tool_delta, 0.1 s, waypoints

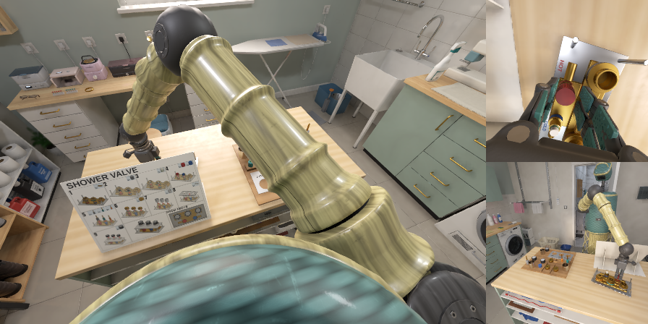R -413 689 536, 1 100 1, -8 -1 100, 41. Base. Head -16 50. Camera 1615, 0 77 64, 100 0 0

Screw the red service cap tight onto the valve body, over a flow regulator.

R500499500501500482500 B500500500
